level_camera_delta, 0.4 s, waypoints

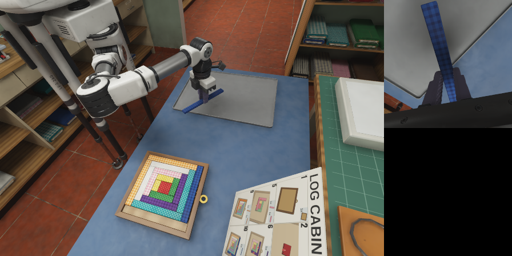R 2 548 619, 0 100 0, 58 0 -82, 20. Base. Camera 638, -7 77 64, 100 9 0

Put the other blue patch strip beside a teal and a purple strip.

R446500363499532501480
